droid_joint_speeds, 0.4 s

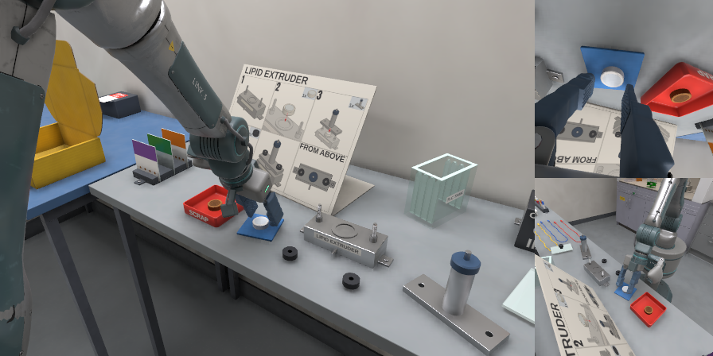R joints 4 24 116 2 11 10, 624 -38 35, 49 -3 -87, 24 96 11, 46. Torso joints 32. Camera -7 -267 473, 84 26 -47, 28 -96 -4

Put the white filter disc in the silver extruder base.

[0.00, 0.04, 0.02, 0.01, -0.06, -0.01, 0.49, 0.000]
